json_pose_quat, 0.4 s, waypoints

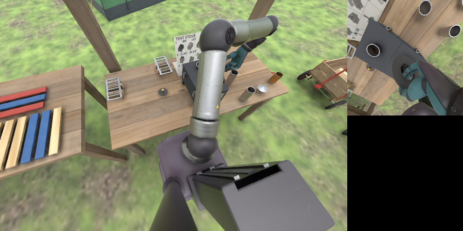R 428 -292 329, 3 91 -42, -1 -42 -91, 28, tips 15 29 123, 23 73 125, 6 71 125, -10 43 56, -22 42 51. Base. Camera 1 132 801, 41 -14 -90, -32 -95 0
{"arm": {"position": [0.428, -0.292, 0.329], "rotation": [0.538, -0.843, 0.010, -0.010], "gripper": 0.028, "thumb": [0.015, 0.029, 0.123], "index": [0.023, 0.073, 0.125], "middle": [0.006, 0.071, 0.125], "ring": [-0.010, 0.043, 0.056], "little": [-0.022, 0.042, 0.051]}, "base": [0.000, 0.000, 0.000]}

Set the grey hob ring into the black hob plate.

{"arm": {"position": [0.425, -0.283, 0.305], "rotation": [0.496, -0.868, -0.012, 0.016], "gripper": 0.013, "thumb": [0.016, 0.048, 0.117], "index": [0.023, 0.063, 0.123], "middle": [0.006, 0.056, 0.119], "ring": [-0.011, 0.043, 0.056], "little": [-0.021, 0.041, 0.051]}}
